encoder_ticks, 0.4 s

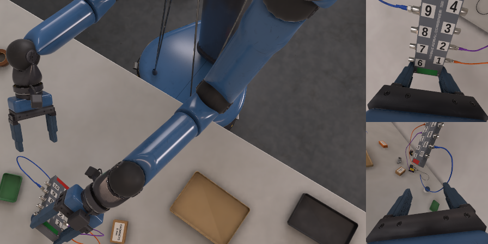R joints -1 9 108 36 -66 101, 625 -87 326, 68 55 -48, 72 -38 58, 78. L joints -5 22 100 19 -50 17, 740 104 434, 91 -32 -27, 14 84 -53, 60. Torso joints 816. Base. Camera 461 270 1326, -11 -9 -99, -62 78 0
2038,2146,3273,2461,1295,3197,78,1992,2299,3187,2260,1479,2238,60,816,0,0,2048

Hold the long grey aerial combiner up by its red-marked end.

1950,2130,3329,2228,1308,2878,78,1982,2302,3193,2207,1513,2351,50,816,0,0,2048
